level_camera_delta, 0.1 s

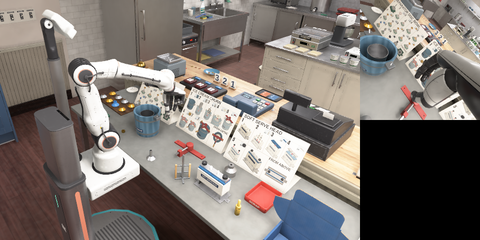R -23 852 1477, 0 100 1, 35 -1 94, 41, tips 22 35 176, 34 96 178, 9 97 178, -14 57 94, -30 56 84. Base. Camera 1133, 2 53 85, 100 -4 0

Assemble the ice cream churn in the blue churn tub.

R524507455499490500497t500502500i500500499m500498500r500500500l500499500 B500500500
